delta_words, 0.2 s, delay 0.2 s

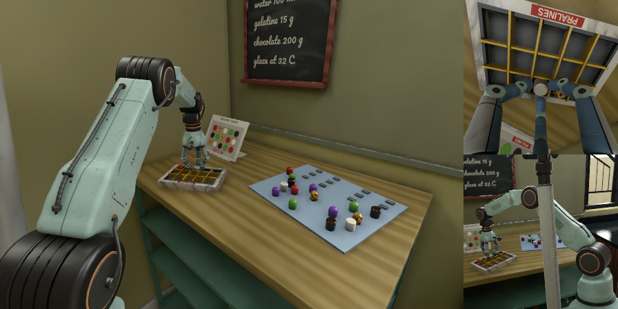R -152 404 867, 1 100 0, -84 0 54, 30, tips 0 -23 146, 20 11 147, -20 11 146. Base. Camera 454, -1 39 92, 100 3 0

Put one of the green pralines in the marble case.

R right 21 up 38 near 17 open 10t500495500i504502500m495502500
